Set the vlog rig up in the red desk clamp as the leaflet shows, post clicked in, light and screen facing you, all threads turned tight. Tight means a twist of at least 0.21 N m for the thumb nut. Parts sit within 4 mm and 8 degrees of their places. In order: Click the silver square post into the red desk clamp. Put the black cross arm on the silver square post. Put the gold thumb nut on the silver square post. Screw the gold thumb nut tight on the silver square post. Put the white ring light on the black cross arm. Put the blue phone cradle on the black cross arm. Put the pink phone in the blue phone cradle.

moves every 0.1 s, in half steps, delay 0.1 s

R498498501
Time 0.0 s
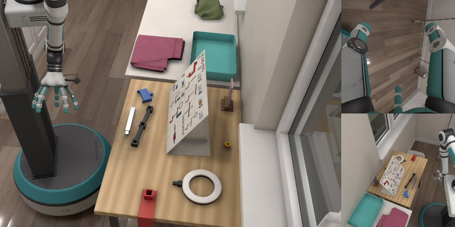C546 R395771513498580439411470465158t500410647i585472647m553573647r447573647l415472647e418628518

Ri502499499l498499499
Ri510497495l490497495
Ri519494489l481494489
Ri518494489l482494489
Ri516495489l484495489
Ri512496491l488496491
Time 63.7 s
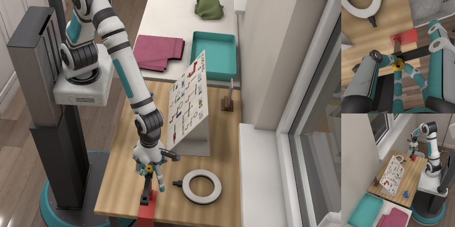C546 R496763432500600500400500500022t500482645i590471645m511515645r488516646l411471645e451632494

R498498501500606500500
R497496502500600500500
R498496501500562500500
R498496501499522498500
Rt500520487m485485488r513482487l500500501
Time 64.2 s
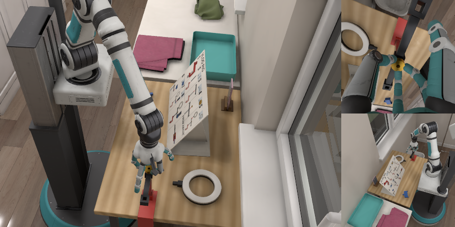C546 R496763432500600500426500568022t500482645i590471645m511515645r488516646l411471645e451632494

R498496501500500500500t500515491i499500500m488490492r510486490l501501501
Rl501501501
hold
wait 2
Rl499500500
hold
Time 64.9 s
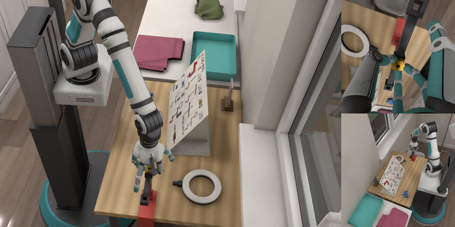C546 R496763432500600500427500569023t500482645i588471645m511516645r488517646l411471646e451632494

hold
Rt500508496m494494496r506493496
R498496501500502500500t500501500m500499500r500499500l501500500
Rt500499500m500501500r500501500
R498496501500494500500m500501500
R498498501500458500500t500499499r500500499
R498498501500418500500m500501499r499500499
R498498501500398500500t500498499m501501499r499501499
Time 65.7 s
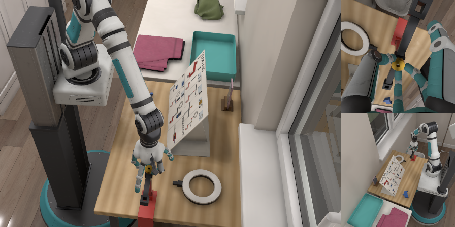C546 R496762432500600500420500560027t500479645i588471645m512518646r487518646l412471646e451632494

R498498501500394500500
R498498501500394500500
R498498501500394500500t500499501i510497495m501501501r499501501l490497495
R498500501500394500500t500498502i513496492m502502501r499501501l487496493
R498500501500394500500i513496492r499501501l487496492
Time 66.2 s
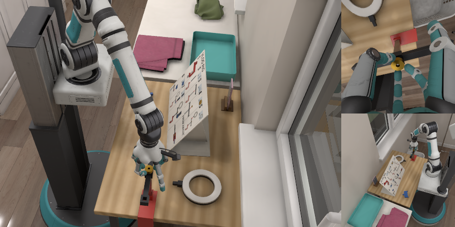C546 R496762432500600500405500468030t500477645i590471645m513519645r486519645l410471645e451632494

R498498501500394500500t500498501i513496491l487496491
R498498501500394500500i510497493r500501500l489496491
R498498501500394500500i508497494l491497493
R498498501500394500500t500499500i506498495l494498495
R498498501500394500500l496499497
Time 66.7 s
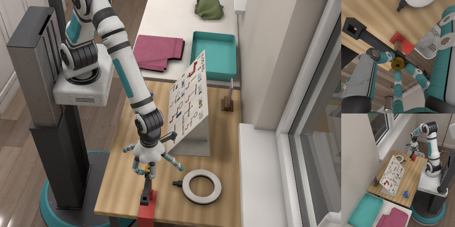C546 R496762432500600500483500401035t500475646i610464632m515520646r485521646l390464632e451632494

R498500501500394500500l498499498
R498500501500394500500
R498498501500394500500
R498498501500394500500
R498498501500394500500
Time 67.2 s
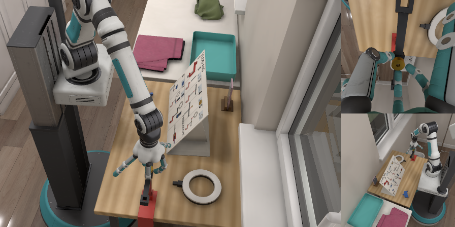C546 R496762432500600500573500431035t500474646i612464630m515520646r485521646l388463629e451632494

R498498501498394501500
R498498501498394501500
R500498503500394500500
R498498501500394500500
R498498501500394500500
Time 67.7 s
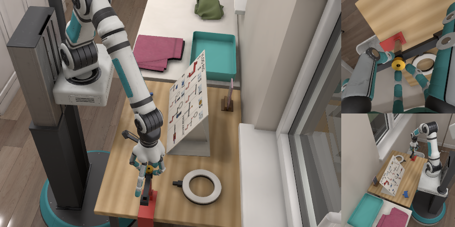C546 R496762432500600500597500522035t500474646i612464630m515520646r485521646l388463629e451632494

R498498501500394500500
R498500501500394500500
R498500501498394501500
R498498501498394501500
R498498501500394500500
